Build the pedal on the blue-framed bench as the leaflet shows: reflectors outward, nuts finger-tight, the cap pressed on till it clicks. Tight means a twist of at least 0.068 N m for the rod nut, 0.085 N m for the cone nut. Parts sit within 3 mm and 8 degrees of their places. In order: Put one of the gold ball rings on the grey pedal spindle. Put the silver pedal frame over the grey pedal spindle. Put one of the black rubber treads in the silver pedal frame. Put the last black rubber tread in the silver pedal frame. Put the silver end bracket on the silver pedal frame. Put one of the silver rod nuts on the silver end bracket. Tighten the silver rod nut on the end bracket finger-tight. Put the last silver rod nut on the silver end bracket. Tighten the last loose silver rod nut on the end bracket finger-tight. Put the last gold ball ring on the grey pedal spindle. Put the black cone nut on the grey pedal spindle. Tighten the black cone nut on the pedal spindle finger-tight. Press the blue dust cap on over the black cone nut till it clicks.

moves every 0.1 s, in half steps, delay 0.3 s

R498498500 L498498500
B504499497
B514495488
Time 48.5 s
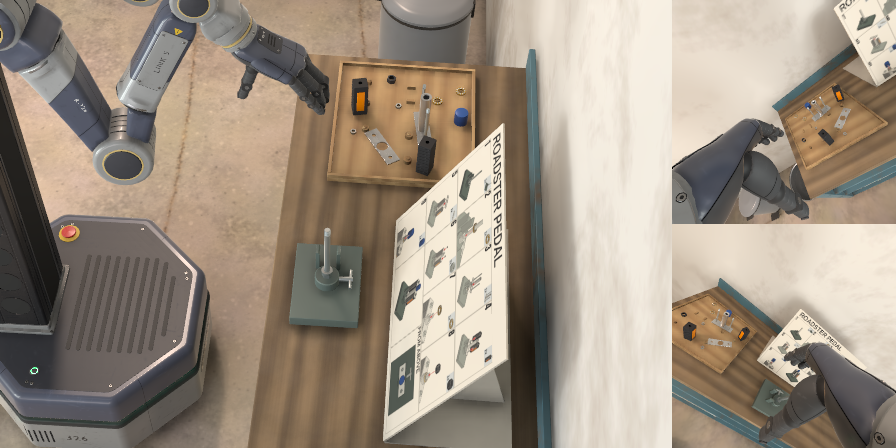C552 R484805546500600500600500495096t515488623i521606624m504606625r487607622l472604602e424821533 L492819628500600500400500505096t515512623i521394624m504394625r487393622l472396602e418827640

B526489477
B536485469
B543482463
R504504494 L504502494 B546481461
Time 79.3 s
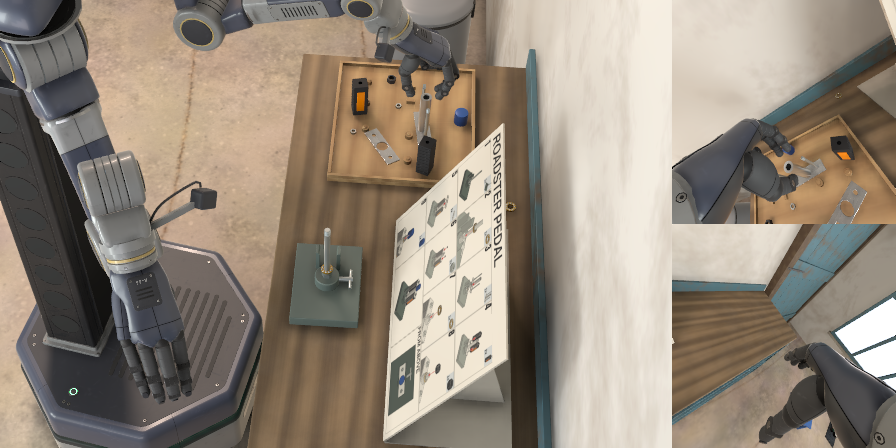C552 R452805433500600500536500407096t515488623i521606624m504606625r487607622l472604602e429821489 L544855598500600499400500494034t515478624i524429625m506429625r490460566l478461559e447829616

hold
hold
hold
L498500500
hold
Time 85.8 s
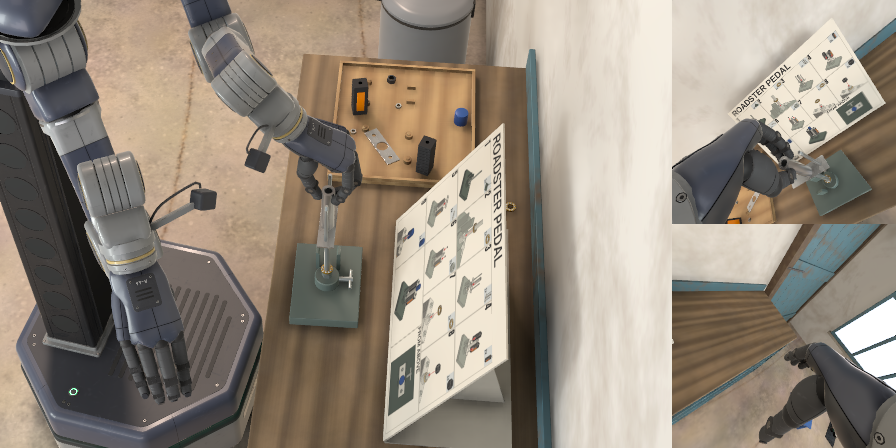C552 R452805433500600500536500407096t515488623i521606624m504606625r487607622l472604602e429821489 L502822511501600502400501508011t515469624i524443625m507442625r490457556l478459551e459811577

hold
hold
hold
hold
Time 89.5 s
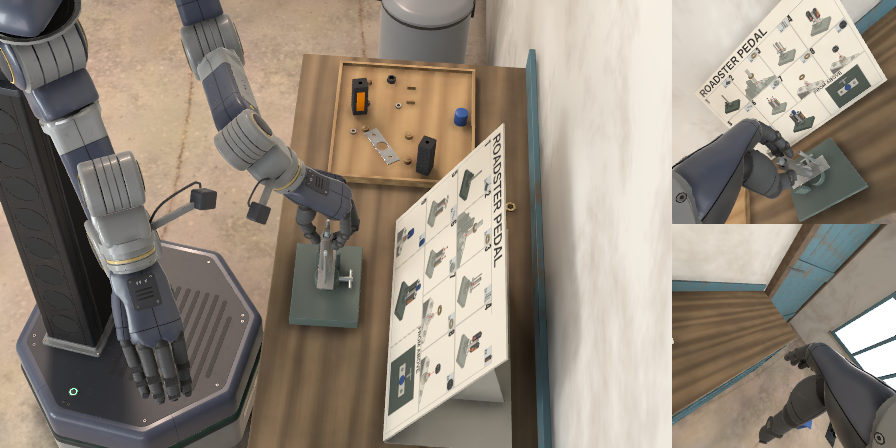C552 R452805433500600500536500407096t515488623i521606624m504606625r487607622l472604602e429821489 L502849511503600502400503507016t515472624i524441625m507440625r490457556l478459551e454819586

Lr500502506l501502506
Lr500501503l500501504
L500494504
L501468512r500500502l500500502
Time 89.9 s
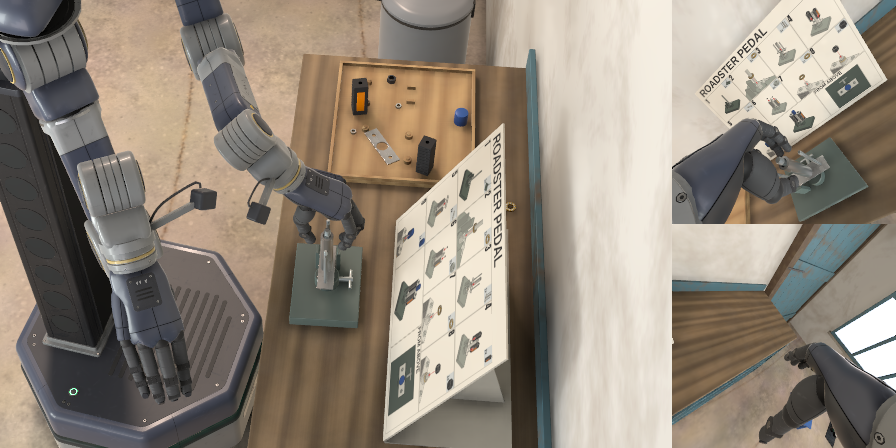C552 R452805433500600500536500407096t515488623i521606624m504606625r487607622l472604602e429821489 L502849511503600502400503507036t515480624i524428625m507428625r490458559l478459554e454819586

L501446524
L505460558498498502500r500500502
L511488592500494502500r500500502l501500501
L514506607500494500500r500500502
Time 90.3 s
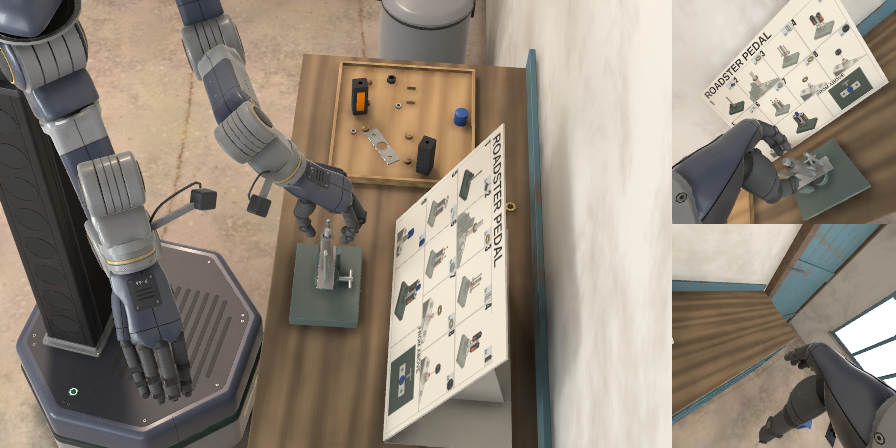C552 R452805433500600500536500407096t515488623i521606624m504606625r487607622l472604602e429821489 L502843513503600502400503507038t515480624i524427625m507427625r490459563l478460558e454819586

L514512609500494500500
L514514607500494502500r500501501
L514516605500494502500
L512516606500494500500
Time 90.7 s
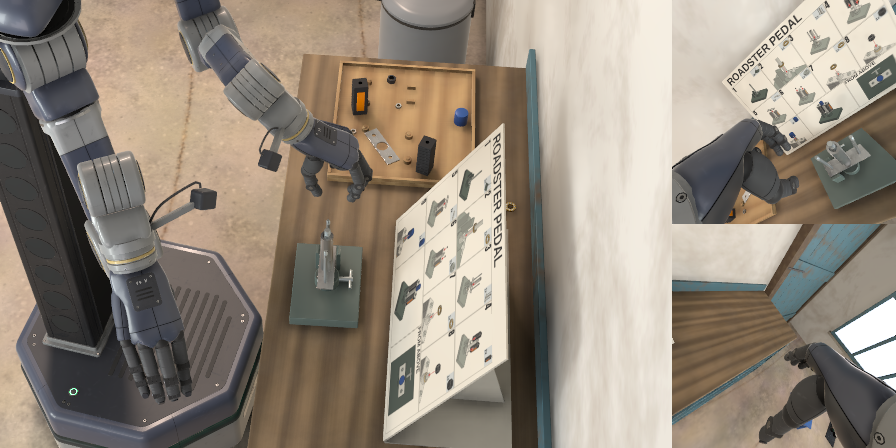C552 R452805433500600500536500407096t515488623i521606624m504606625r487607622l472604602e429821489 L505842535502600501400502503038t515480624i524427625m507427625r490459565l479460559e450826601

L514514605500494500500
L514514605500494500500
L514516605500494500500
L512516608500494500500
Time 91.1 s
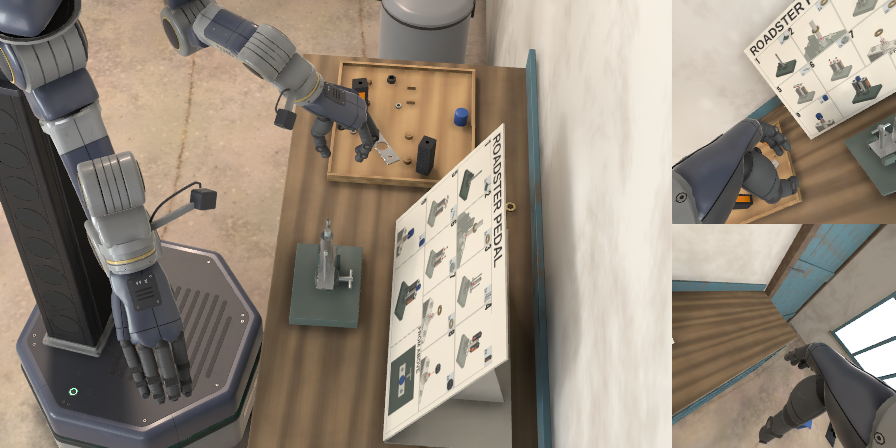C552 R452805433500600500536500407096t515488623i521606624m504606625r487607622l472604602e429821489 L508845555501600500400501499038t515480624i524427625m507427625r490460566l479460559e443830612

L512514608500494502500
L514514605500492500500
L514516605500492500500
L514518605500494500500
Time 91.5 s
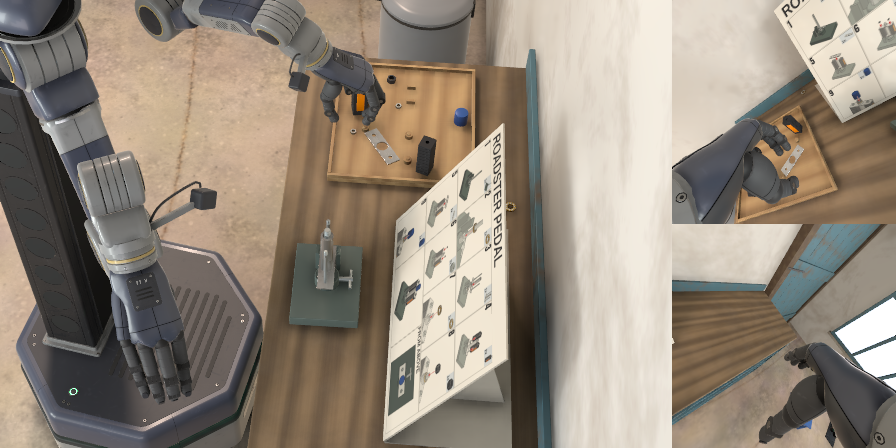C552 R452805433500600500536500407096t515488623i521606624m504606625r487607622l472604602e429821489 L511849579501600500400501494038t515480624i524427625m507427625r490460566l479460559e431831622

L511520600500496500500
L508532574500496500500
L504540544
L501526520
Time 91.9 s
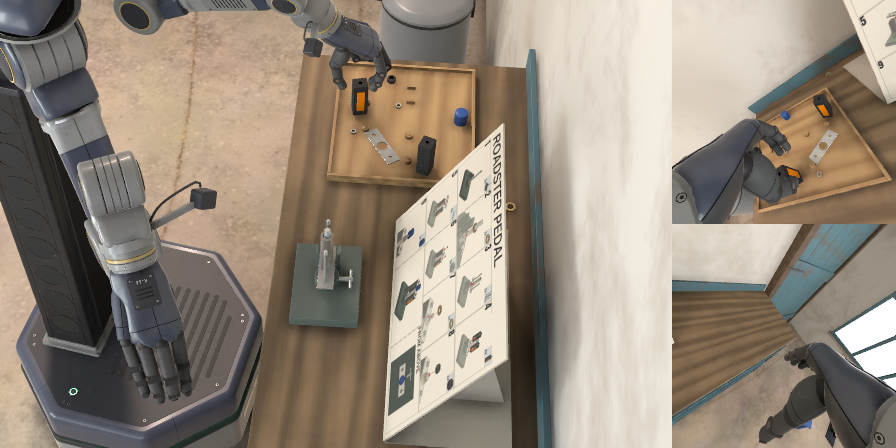C552 R452805433500600500536500407096t515488623i521606624m504606625r487607622l472604602e429821489 L515853602500600500401500489038t515480624i524427625m507427625r490460566l479460559e421830626

hold
L498500500
hold
hold
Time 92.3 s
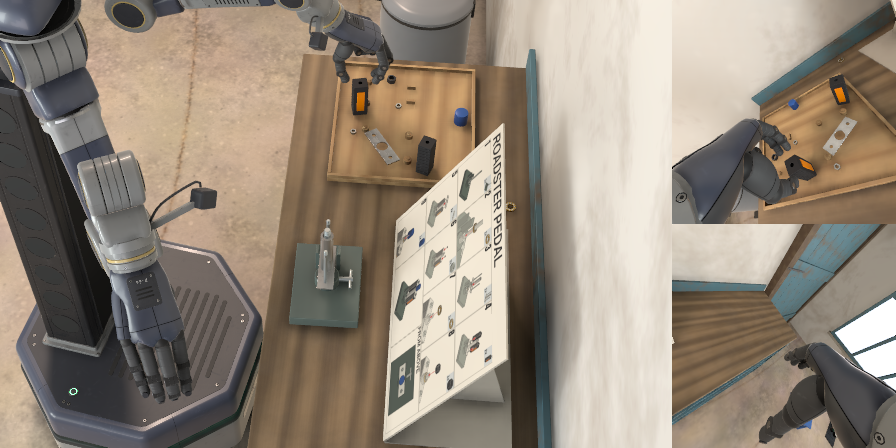C552 R452805433500600500536500407096t515488623i521606624m504606625r487607622l472604602e429821489 L516859610500600499401500488038t515480624i524427625m507427625r490460566l479460559e417829626

hold
hold
L500500500
hold
L498500500
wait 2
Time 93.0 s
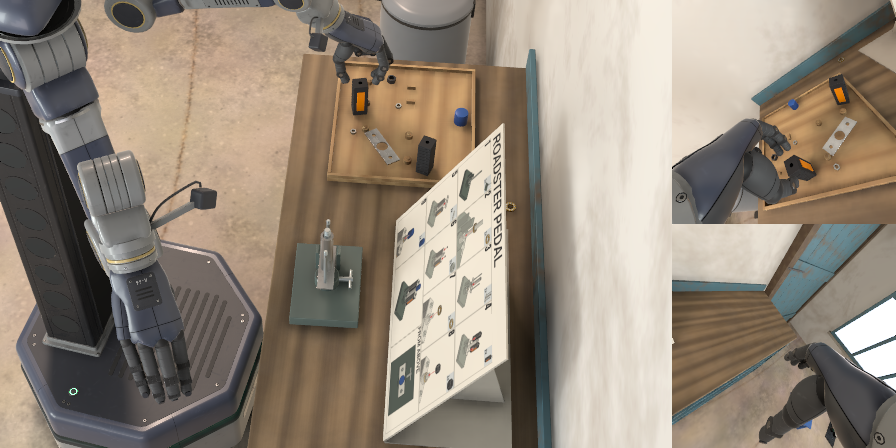C552 R452805433500600500536500407096t515488623i521606624m504606625r487607622l472604602e429821489 L516859610500600500401500488038t515480624i524427625m507427625r490460566l479460559e416829626

L498508502500498500500
L498518502
L498520502502498500500
L500518502
hold
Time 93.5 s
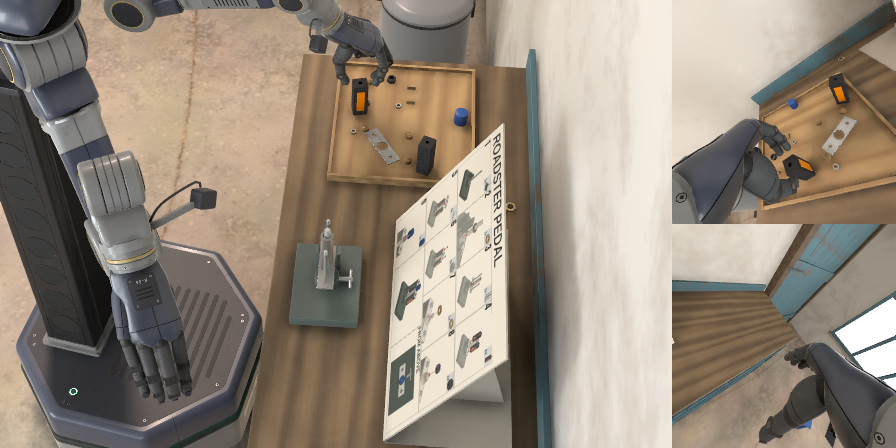C552 R452805433500600500536500407096t515488623i521606624m504606625r487607622l472604602e429821489 L516860610500600500401500487038t515480624i524427625m507427625r490460566l479460559e416829627

L498502500
hold
hold
Lt500496500i500504500m500504500
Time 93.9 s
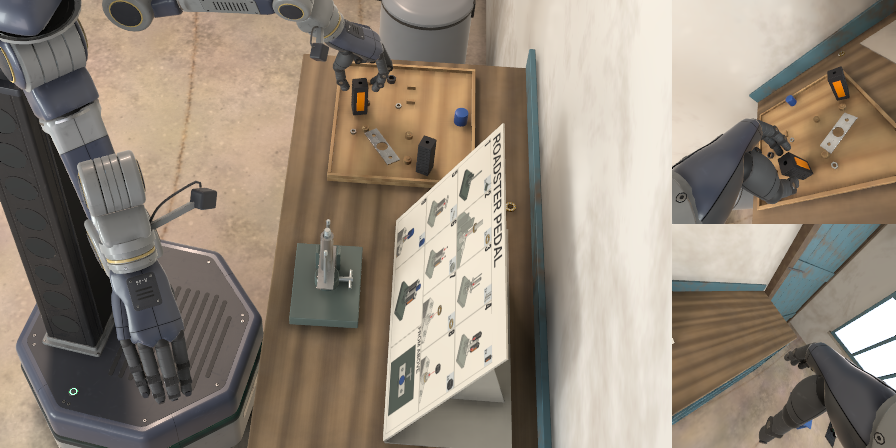C552 R452805433500600500536500407096t515488623i521606624m504606625r487607622l472604602e429821489 L516864610500600501401500486038t515480624i524427625m507427625r490460566l479460559e416829627

Lt500495500i500505500m500505500
Li500505500m500505500
Lt500496500i500505500m500505500
Lt500497500i500505500m500505500
Lt500496500i500505500m500505500
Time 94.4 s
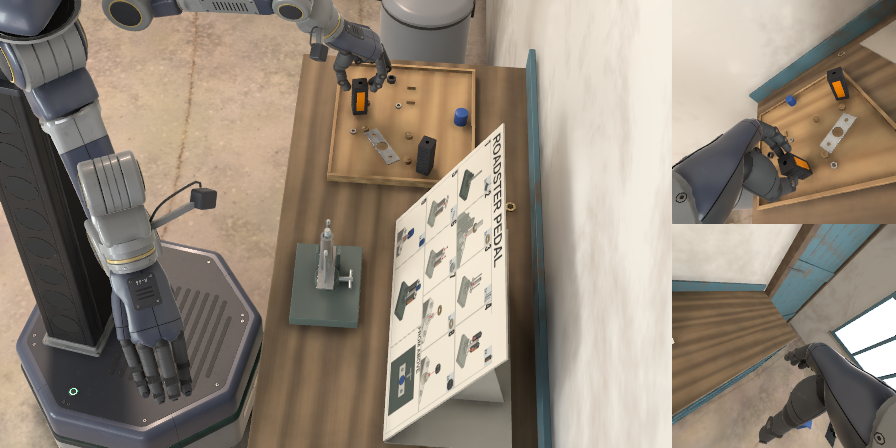C552 R452805433500600500536500407096t515488623i521606624m504606625r487607622l472604602e429821489 L516864610500600501401500487030t515476624i524431625m507431625r490460566l479460559e416829627

Lt500499500i500505500m500505500
Lt501495499i499502499m500502499
Lt501487496i499505498m499504497r500499498l500500498
Lt502478493i498508497m499507496r500500497
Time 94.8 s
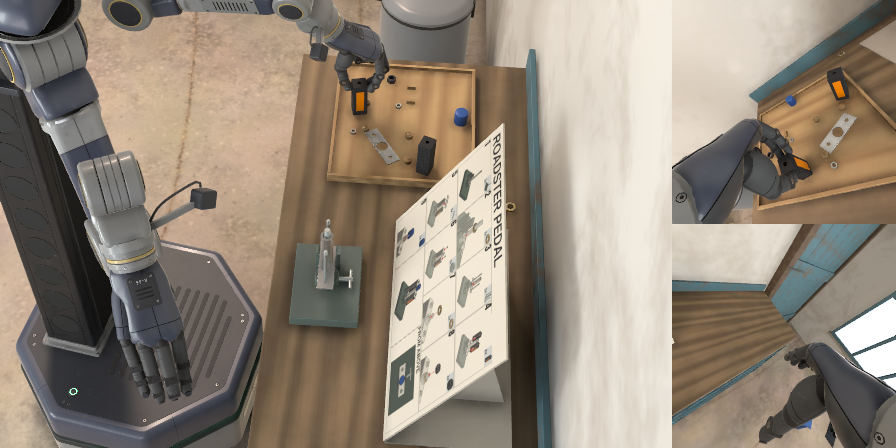C552 R452805433500600500536500407096t515488623i521606624m504606625r487607622l472604602e429821489 L516864610500600501401500487023t515474624i524436626m507436626r490460566l479460559e416829627

Li499509497m499509496r500500497l501500497
Li498511497r500500497
Lm500510497r500500497l501499498
Lr500500497l500500498
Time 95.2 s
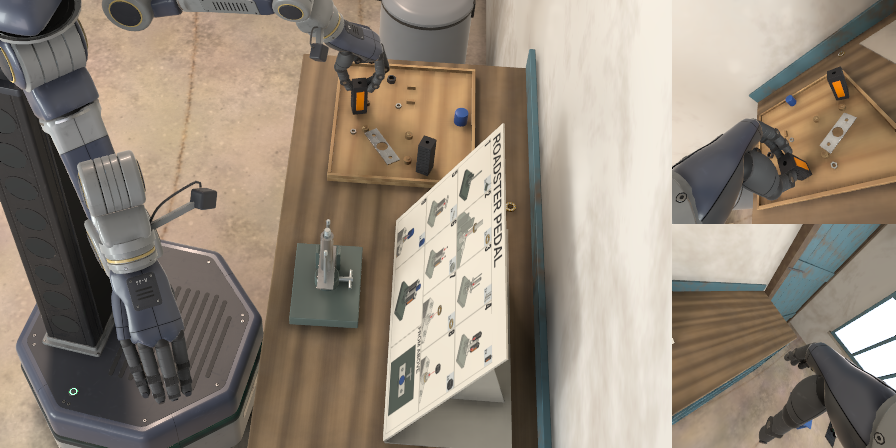C552 R452805433500600500536500407096t515488623i521606624m504606625r487607622l472604602e429821489 L516864610500600501401500487021t515472624i524436625m506436625r490460563l479460556e416829627

Lr500500497l500500498
hold
L498496502r500499497l500499498
L498474502
L500456502
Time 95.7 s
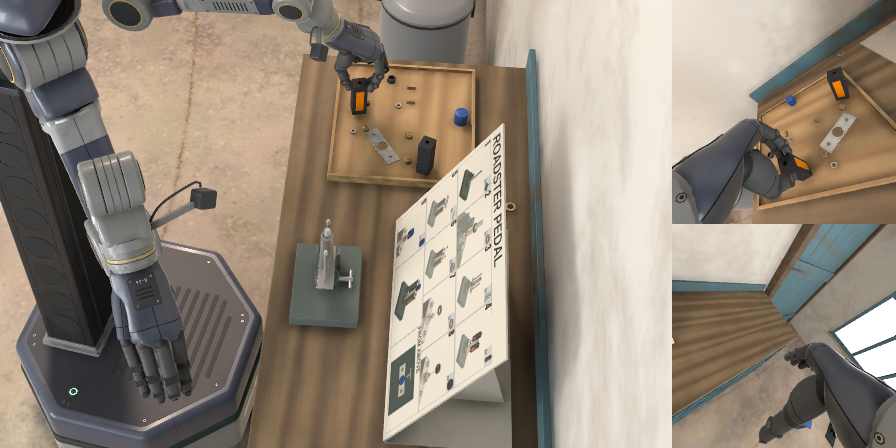C552 R452805433500600500536500407096t515488623i521606624m504606625r487607622l472604602e429821489 L516864610500600501401500487021t515472624i523436625m507436625r490460560l479460554e416829627

L500468500r499499499l500499499
hold
L498498502
Lr500498499l500500499
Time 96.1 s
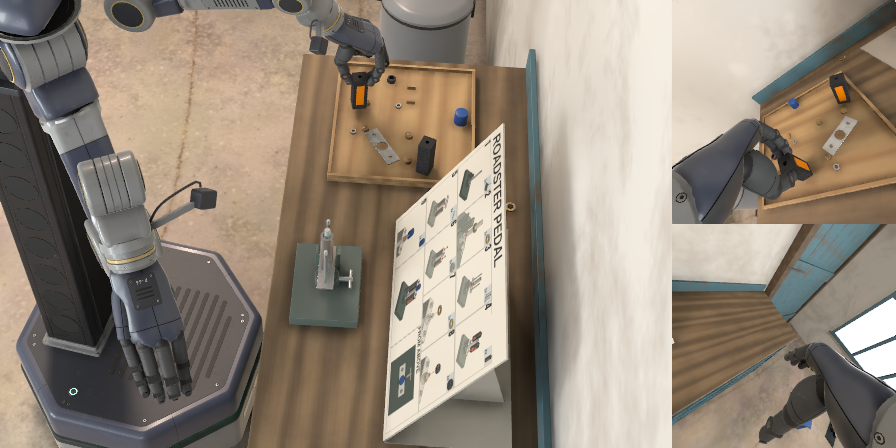C552 R452805433500600500536500407096t515488623i521606624m504606625r487607622l472604602e429821489 L516858610501600501401501487021t515472624i523436625m507436625r490459557l479459552e417829626

L498496496
L494488472
L491476442498502500500
L488468421500504500500
L485464411500506500500
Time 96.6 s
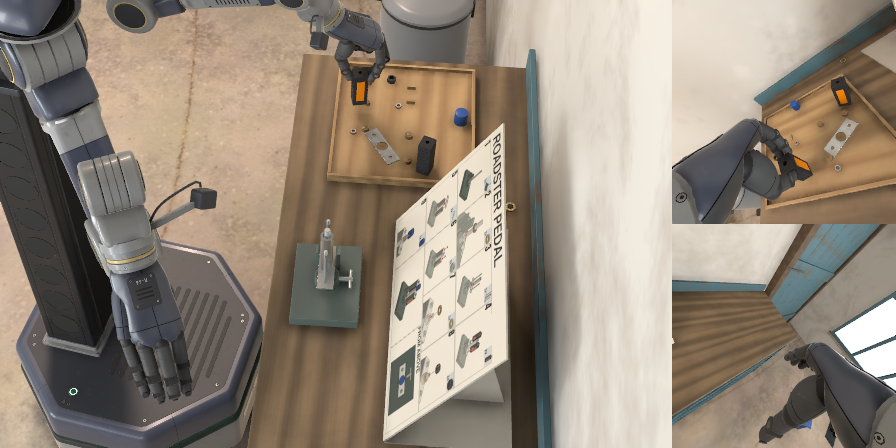C552 R452805433500600500536500407096t515488623i521606624m504606625r487607622l472604602e429821489 L516857609500600501401500486021t515472624i523436625m507436625r490457556l478458551e418829626

L487462407
L487462407500504500500
L485462407500506500500
L485462407498506500500t501481495i499510497m499510496
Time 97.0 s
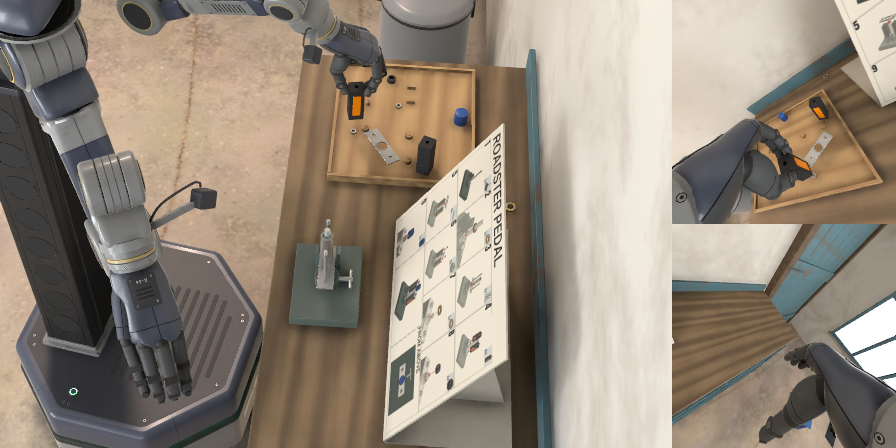C552 R452805433500600500536500407096t515488623i521606624m504606625r487607622l472604602e429821489 L513850590500600500401500490021t515472624i523436625m507436625r490457556l478458551e427831624

L487462407498506500500
L487462409
L485462409500504500500
L485462407500506500500
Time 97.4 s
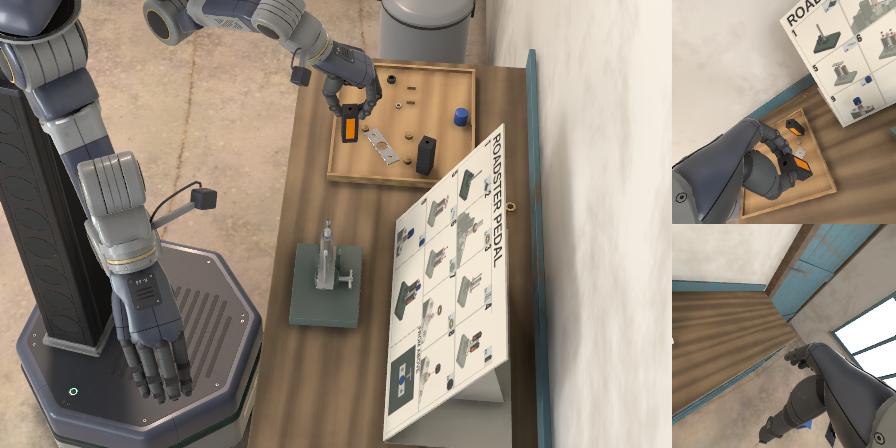C552 R452805433500600500536500407096t515488623i521606624m504606625r487607622l472604602e429821489 L511843572501600500400501493021t515472624i523436625m507436625r490457556l478458551e436831619

L487462407498506500500
L487462409498506500500
L485462409500506500500
L485460409500504500500
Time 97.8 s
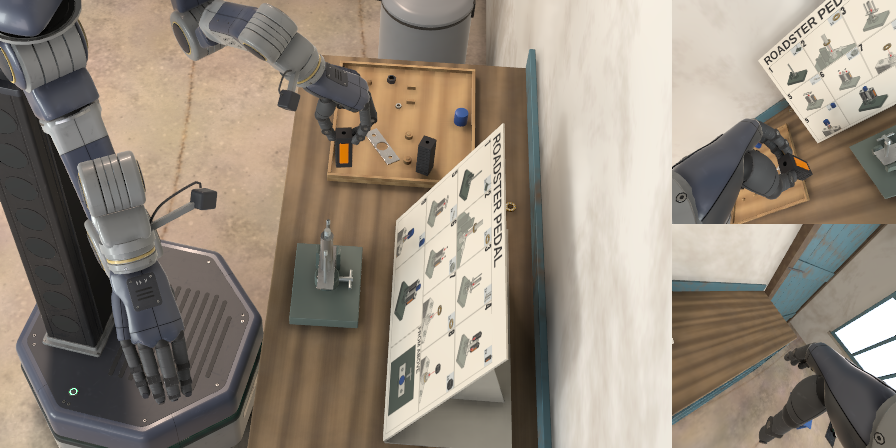C552 R452805433500600500536500407096t515488623i521606624m504606625r487607622l472604602e429821489 L508834550501600500400501496021t514472624i523437625m506436625r490457556l478458551e449828606

L487460409498504500500
L487462409498506500500
L485466407498506500500
L485474411498504500500
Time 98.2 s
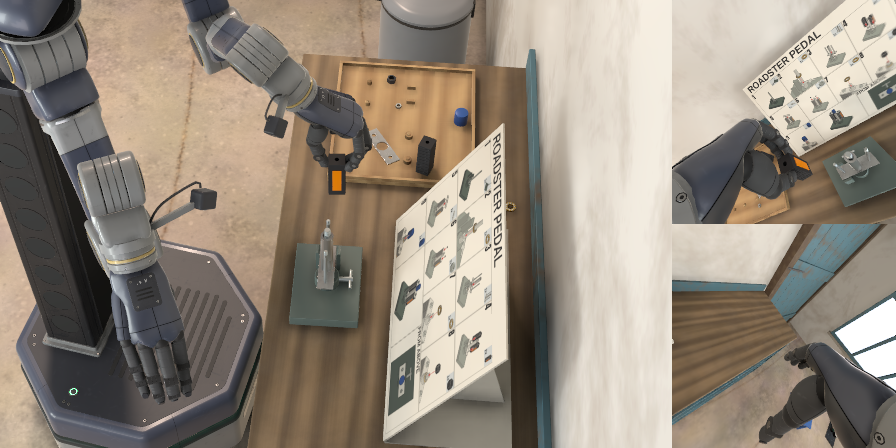C552 R452805433500600500536500407096t515488623i521606624m504606625r487607622l472604602e429821489 L505825526501600501400501501021t514472624i523437625m506436625r490457556l478458551e458817586

L489502439498504500500
L494532468
L497544490
L498542502
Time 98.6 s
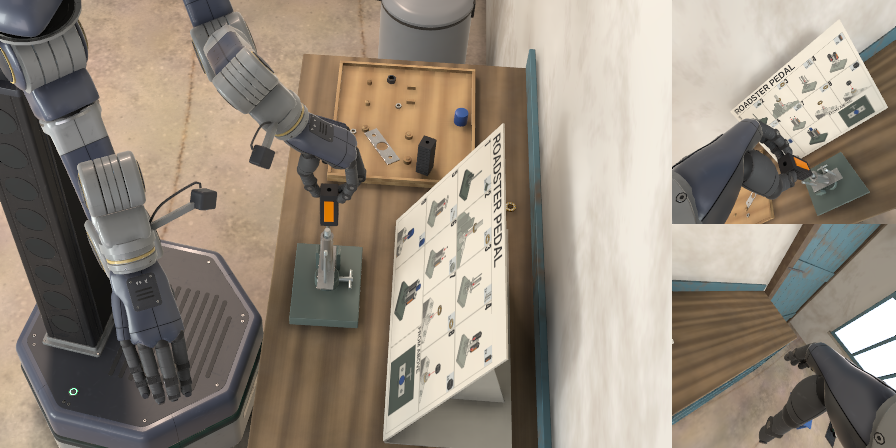C552 R452805433500600500536500407096t515488623i521606624m504606625r487607622l472604602e429821489 L502819506500600500400500504021t514472624i523437625m506436625r490457556l478458551e459807573

L498524504
hold
hold
hold
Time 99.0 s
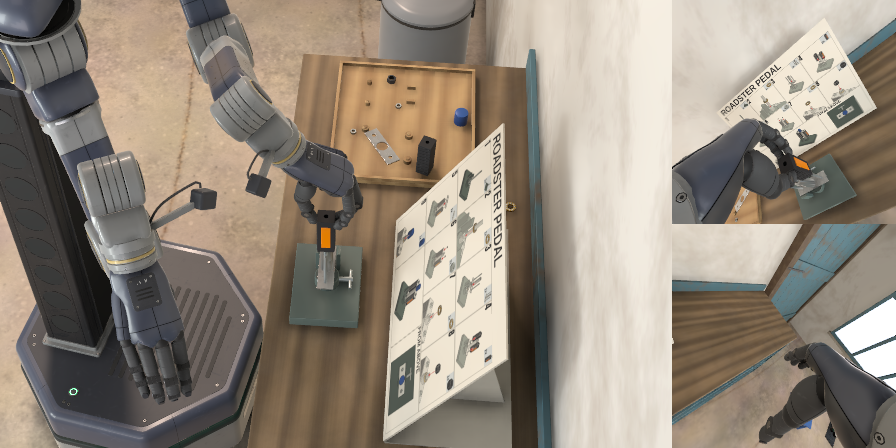C552 R452805433500600500536500407096t515488623i521606624m504606625r487607622l472604602e429821489 L501828503500600500400500505021t514472624i523437625m506436625r490457556l478458551e458810575

hold
hold
L500498504
hold
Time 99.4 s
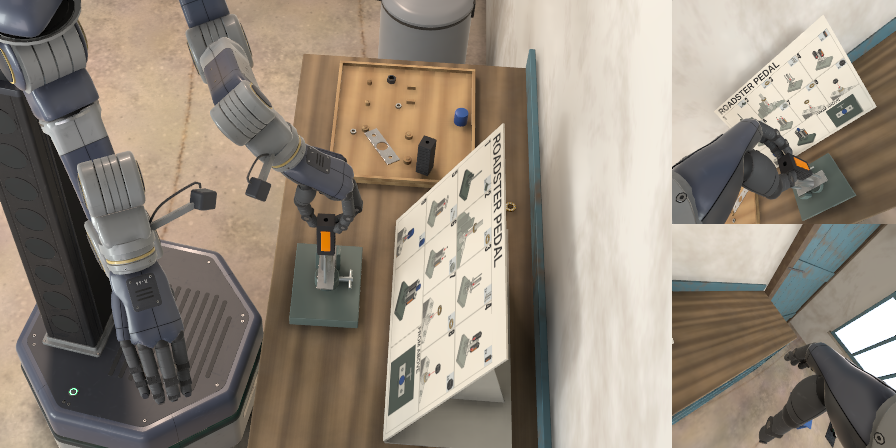C552 R452805433500600500536500407096t515488623i521606624m504606625r487607622l472604602e429821489 L501828503500600500400500505021t514472624i523437625m506436625r490457556l478458551e458810575

L498498504
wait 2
L498504502500502500500
L496510502502504500500
L496512502
L498514502
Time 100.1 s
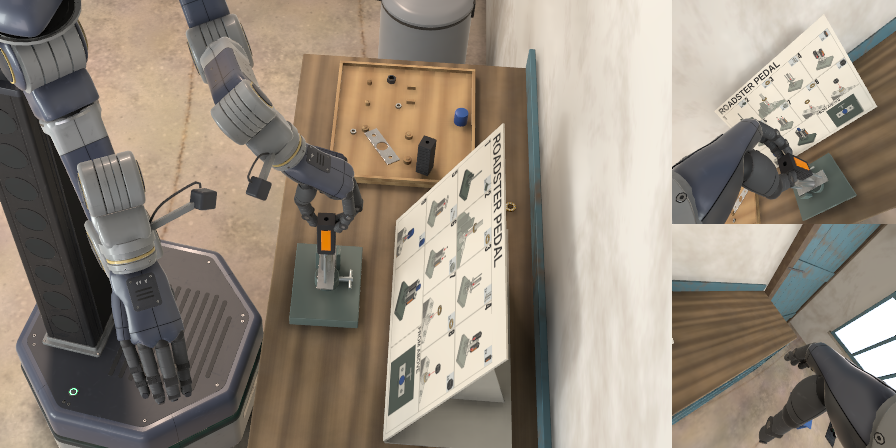C552 R452805433500600500536500407096t515488623i521606624m504606625r487607622l472604602e429821489 L502828503500600499400500505021t514472624i523437625m506436625r490457556l478458551e458810575

L498516502
L498520504
L498522504
hold
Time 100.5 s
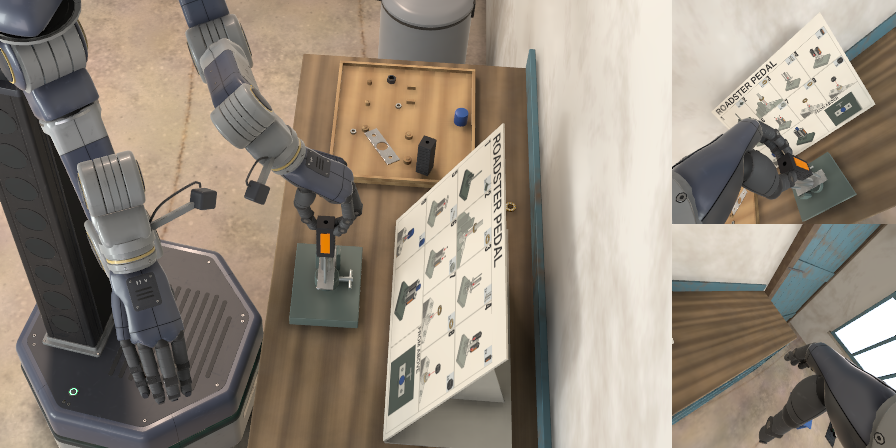C552 R452805433500600500536500407096t515488623i521606624m504606625r487607622l472604602e429821489 L501830503501600500400501507020t514472624i523437625m506437625r490457556l478458551e458810576

hold
hold
L496510506
L496502506
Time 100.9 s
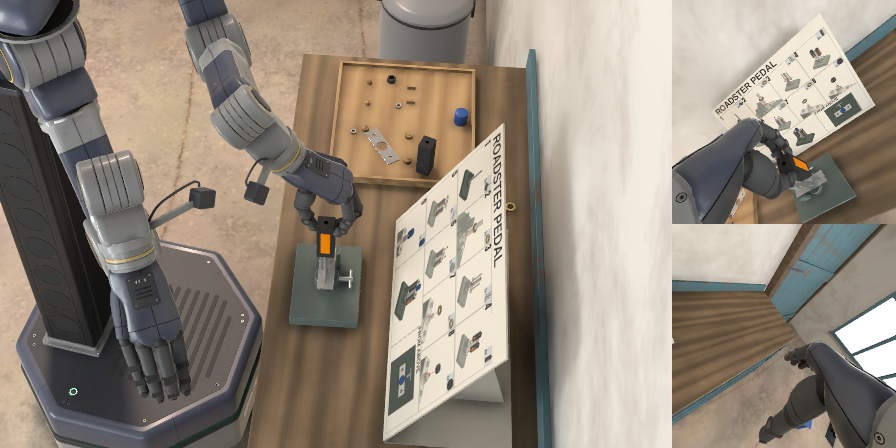C552 R452805433500600500536500407096t515488623i521606624m504606625r487607622l472604602e429821489 L502831503501600499400501507020t514472624i523437625m506437625r490457556l478458551e458810576

L496494504
L496488504t501480493m500509496
hold
L498492502
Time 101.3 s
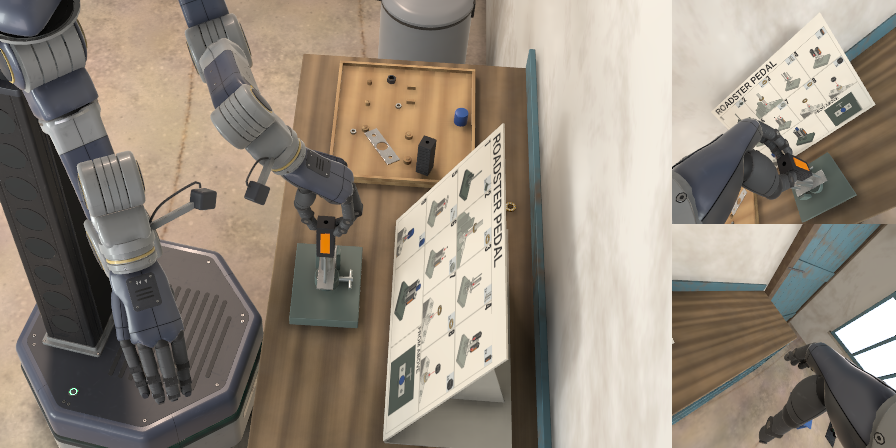C552 R452805433500600500536500407096t515488623i521606624m504606625r487607622l472604602e429821489 L502830503500600500400500507021t514473624i523437625m506437625r490457556l478458551e458810576

hold
hold
L498500502498500496500
L496502500498498494500
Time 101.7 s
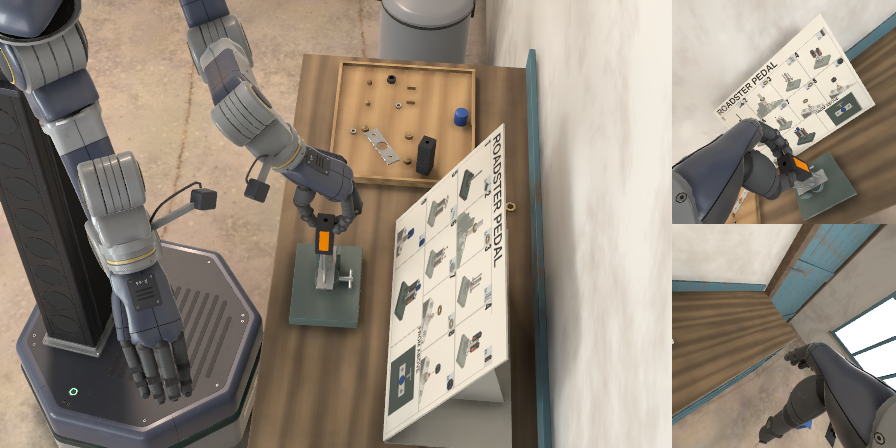C552 R452805433500600500536500407096t515488623i521606624m504606625r487607622l472604602e429821489 L501829503500600500400500507020t513472624i523437625m507436625r490457556l478458551e458810575

L496502502498498496500
Lt503481494m499510496
hold
hold
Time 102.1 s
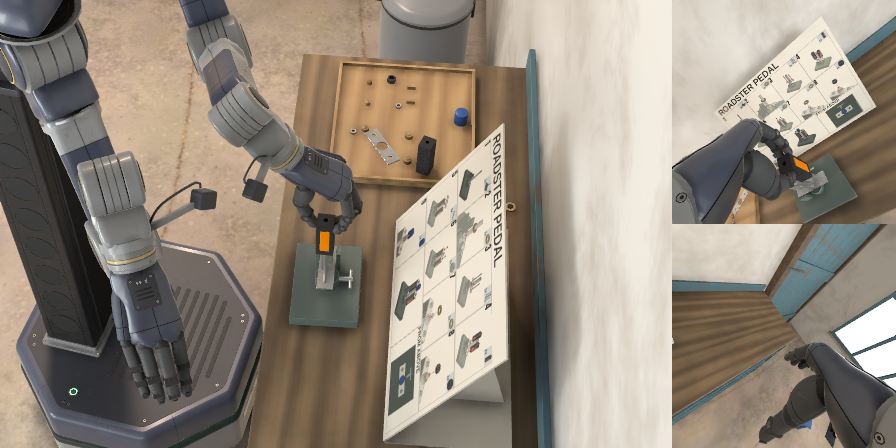C552 R452805433500600500536500407096t515488623i521606624m504606625r487607622l472604602e429821489 L501829503503600500400503506020t513472624i523437625m507436625r490457556l478458551e457810576

L500498502
L500500502
L500502502
L498504504
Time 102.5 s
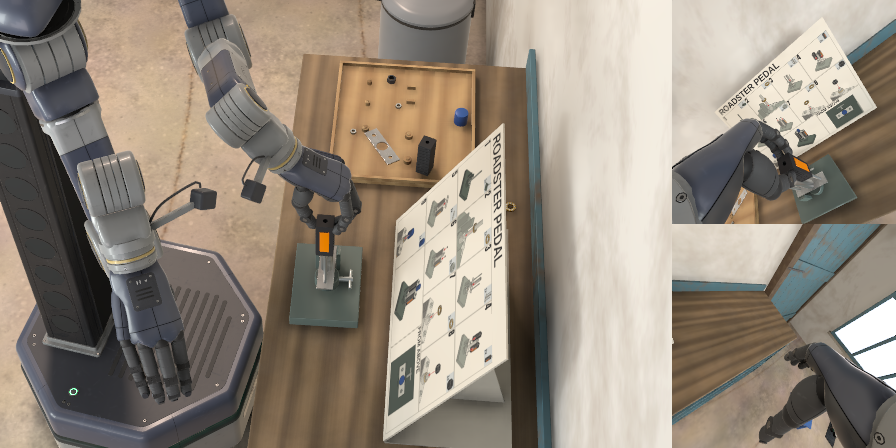C552 R452805433500600500536500407096t515488623i521606624m504606625r487607622l472604602e429821489 L501829503503600499400503506021t514472624i523437625m506436625r490457556l478458551e457811576

L498506504
L498508502
hold
L498500502
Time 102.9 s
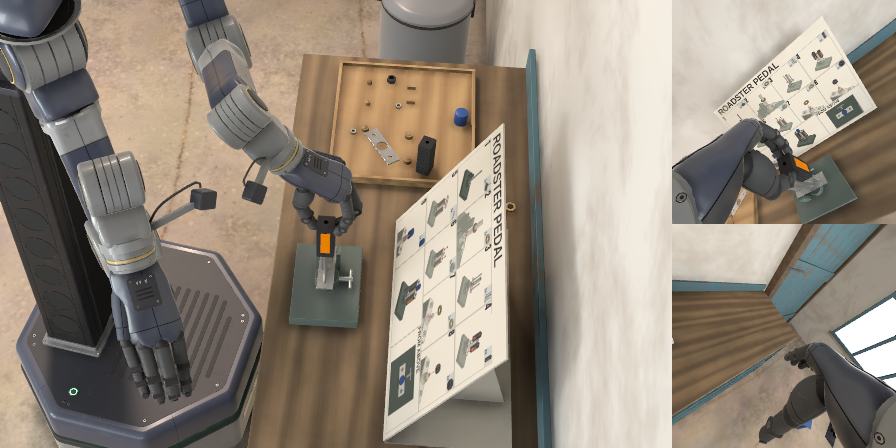C552 R452805433500600500536500407096t515488623i521606624m504606625r487607622l472604602e429821489 L501830503503600499400503506021t514472624i523437625m506436625r490457556l478458551e457811576

hold
hold
L498508504
L498518504498500500500
L500524504
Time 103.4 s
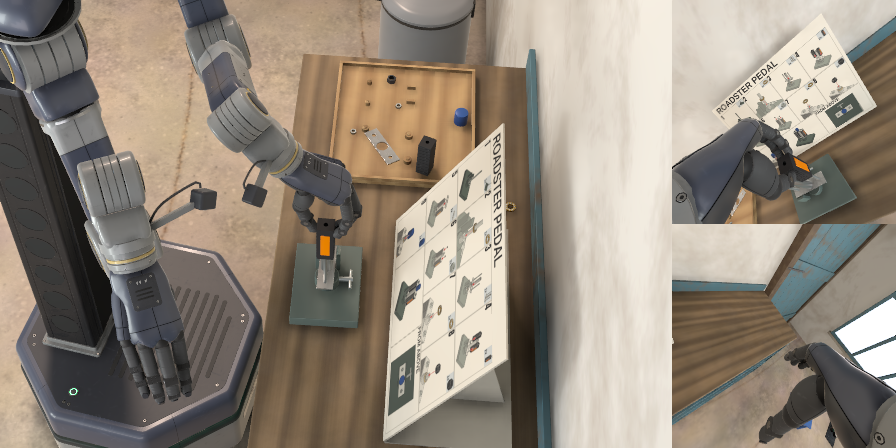C552 R452805433500600500536500407096t515488623i521606624m504606625r487607622l472604602e429821489 L501831503503600499400503506021t514472624i523437625m506436625r490457556l478458551e457811577

L500530504498500502500
L498544504
L498554502
L498550502
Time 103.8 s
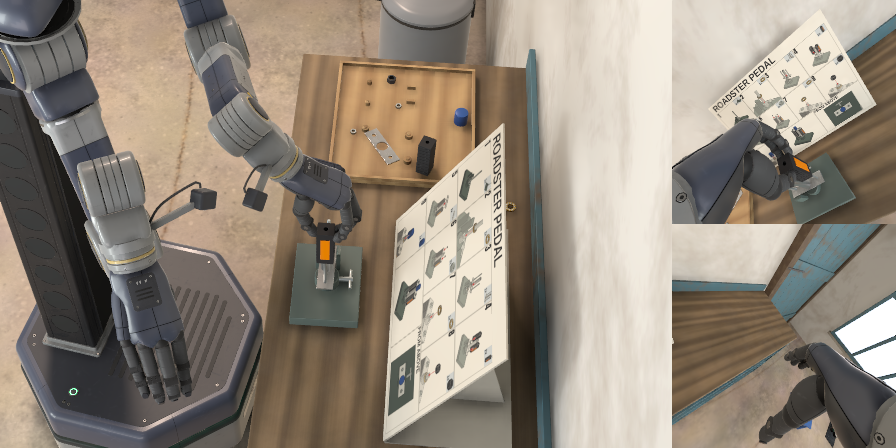C552 R452805433500600500536500407096t515488623i521606624m504606625r487607622l472604602e429821489 L501835503503600498400503506021t514472624i523437625m506436625r490457556l478458551e457813578

L498540502
L498530502
L498520504
L498508502
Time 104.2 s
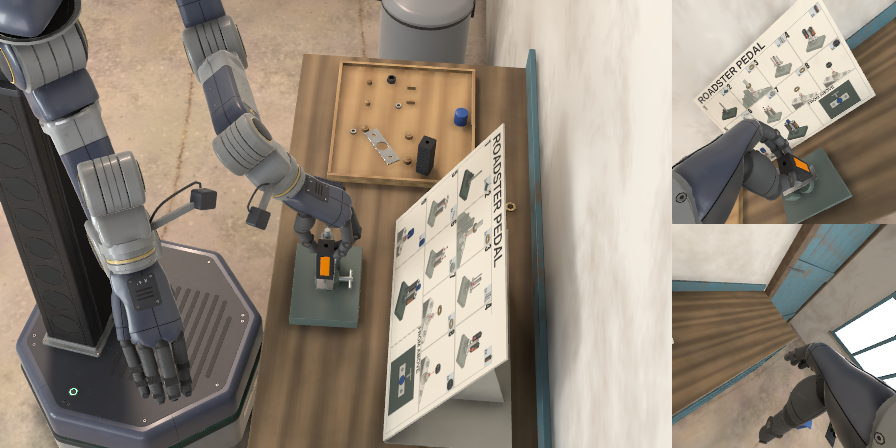C552 R452805433500600500536500407096t515488623i521606624m504606625r487607622l472604602e429821489 L502846503502600498400502506021t514472624i523437625m506436625r490457556l478458551e455815581

hold
hold
hold
Lt501490498i500505499m500505499
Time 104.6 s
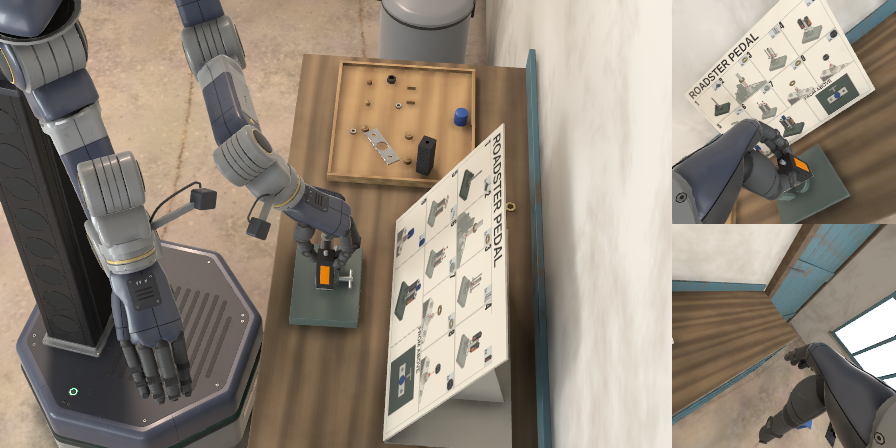C552 R452805433500600500536500407096t515488623i521606624m504606625r487607622l472604602e429821489 L501851503502600498400502506021t514472624i523437625m506436625r490457556l478458551e455816582

Lt499500500i500501500m500501500
Lt500501500i500499500m500499500
Lt500502500i499497500m500497500
Lt500503500i500496500m500496500
Lt500506500i500492500m500492500r500501502l500501501
Lt501505500r500504504l501503503
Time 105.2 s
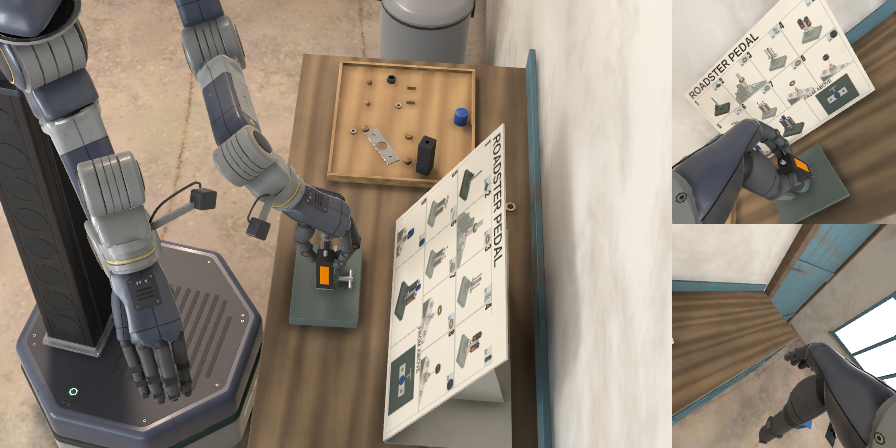C552 R452805433500600500536500407096t515488623i521606624m504606625r487607622l472604602e429821489 L501851503502600498400502506024t514475624i524436626m506435625r490457556l478458551e455816582

Lt501503500r500501505l501502505
Lr500501503
Lr500499505l500500502
L498482502l500499503
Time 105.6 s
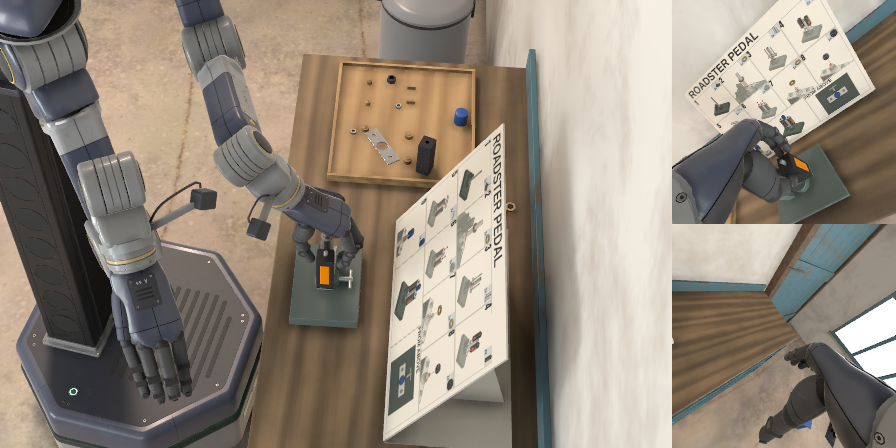C552 R452805433500600500536500407096t515488623i521606624m504606625r487607622l472604602e429821489 L501851503502600498400502506036t514479624i524429626m506428625r490459558l478460552e454816582

L498452502r500499504
L503432510500496500500r500500502l500500503
L509430522500488500500
L522450539500478500500r500501501
